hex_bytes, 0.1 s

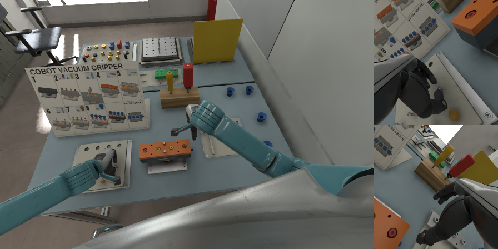R 21 534 352, -1 100 1, -13 -1 99, 80, tips 15 0 125, 24 94 126, 6 94 125. L -284 644 236, 0 100 0, 12 0 -99, 8, tips 17 -30 107, 18 -63 108, 6 -43 74. Base. Head -17 56. Camera 672, 0 83 56, 100 0 0

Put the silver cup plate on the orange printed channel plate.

70786D84A8008008002B1800800800800800800800800800800800800800800800ED9800800800800800800800800800800800800800800
